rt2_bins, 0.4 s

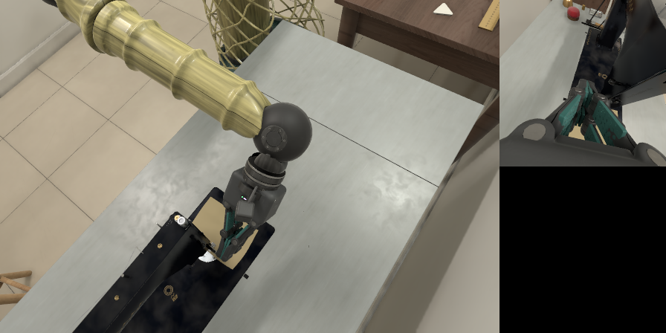R 621 -928 885, 0 -71 -71, -100 0 0, 0. Camera 768 -964 1450, -34 29 -90, 79 60 -11

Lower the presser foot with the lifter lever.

0 131 124 104 128 128 128 255
